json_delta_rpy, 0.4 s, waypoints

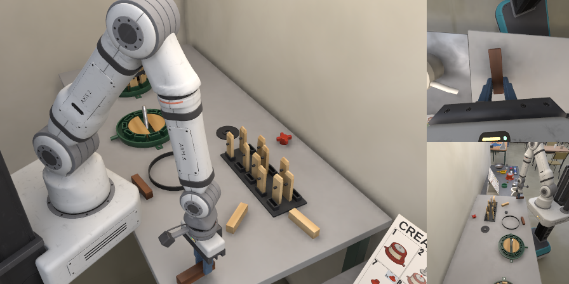R 144 -321 50, -1 1 -100, 26 97 0, 22. Base. Camera -333 -760 896, 62 51 -60, 63 -78 -2

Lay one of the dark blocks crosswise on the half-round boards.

{"arm": {"position": {"x": 132.1, "y": 69.1, "z": 29.0}, "rotation": {"roll": -0.1, "pitch": 0.0, "yaw": -2.0}, "grip": 0.13}, "base": {"forward": -0.2, "left": 0.0, "turn_left": 0.0}}
